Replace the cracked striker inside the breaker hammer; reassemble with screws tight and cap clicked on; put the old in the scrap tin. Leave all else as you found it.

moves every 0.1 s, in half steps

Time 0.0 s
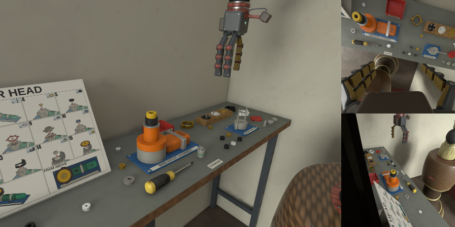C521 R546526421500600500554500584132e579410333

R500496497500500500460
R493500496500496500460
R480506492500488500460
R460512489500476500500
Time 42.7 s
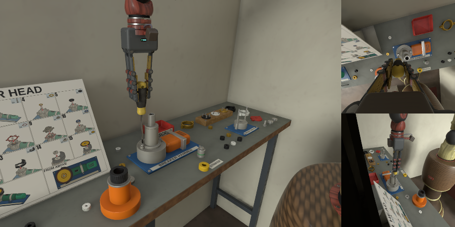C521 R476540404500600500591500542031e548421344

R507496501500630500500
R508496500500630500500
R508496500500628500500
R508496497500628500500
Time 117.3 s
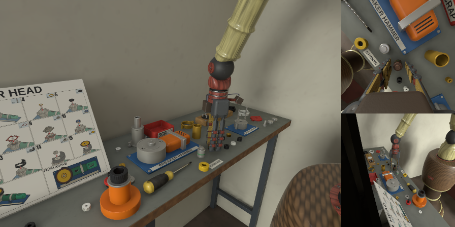C521 R540592424500600500480500598044e563436369

R500452497
R499438496
R493434490500490500500
R486444480500480500500
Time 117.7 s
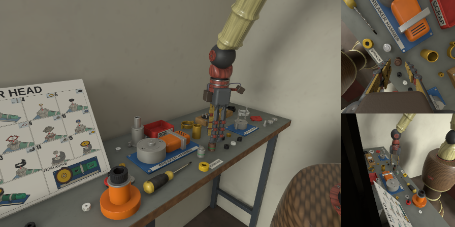C521 R539581424500600500478500597045e565430363

R474462472500466500503
R466480466500456500500
R463498460500450500500
R465506462500452500500
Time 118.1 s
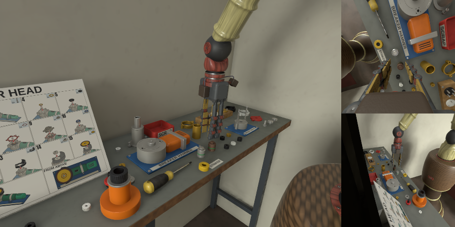C521 R533576418500600500452500588047e564427357

R472512466500460500500
R479516476500470500500
R489516486499484501500
R496512493
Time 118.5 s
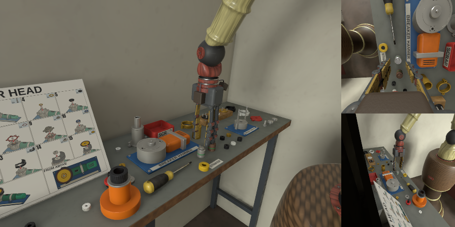C521 R528580413500600500434500575048e560428357

R501506499
R501502499
R503500497
hold
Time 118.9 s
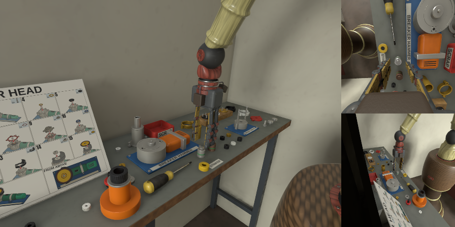C521 R528581413500600500434500575048e560429358

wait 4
R500496497
R499496496
hold
R500498497
